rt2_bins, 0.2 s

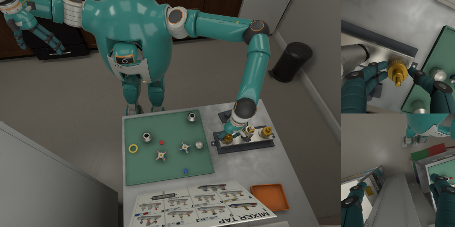R 289 -247 388, 0 0 -100, 0 100 0, 126, tips 0 -75 146, 12 74 147, -12 74 147. L 419 507 75, 1 -1 -100, 54 -84 1, 41, tips 0 29 145, 12 -29 147, -12 -28 147. Base. Camera 795 306 877, -50 -7 -86, -13 99 -1

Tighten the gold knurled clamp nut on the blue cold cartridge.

0 128 128 128 128 128 128 0 128 128 128 128 128 128 128 128 128 128 128 128 127 128 216 171 128 129 128 128 128 128 128 128 128 128 128 128
